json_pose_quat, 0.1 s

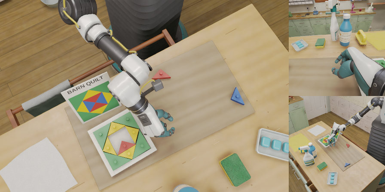R 545 -405 964, 35 52 -78, 83 -56 0, 9, tips 16 30 124, 15 64 125, 6 43 74, -10 40 66, -22 39 59. Base. Camera 585 -558 1850, -19 17 -97, 68 74 0
{"arm": {"position": [0.545, -0.405, 0.964], "rotation": [0.154, -0.832, -0.445, -0.292], "gripper": 0.009, "thumb": [0.016, 0.030, 0.124], "index": [0.015, 0.064, 0.125], "middle": [0.006, 0.043, 0.074], "ring": [-0.010, 0.040, 0.066], "little": [-0.022, 0.039, 0.059]}, "base": [0.000, 0.000, 0.000]}

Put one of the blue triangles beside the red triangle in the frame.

{"arm": {"position": [0.568, -0.337, 0.964], "rotation": [0.162, -0.821, -0.462, -0.293], "index": [0.015, 0.063, 0.125], "middle": [0.007, 0.043, 0.074], "little": [-0.021, 0.039, 0.059]}}
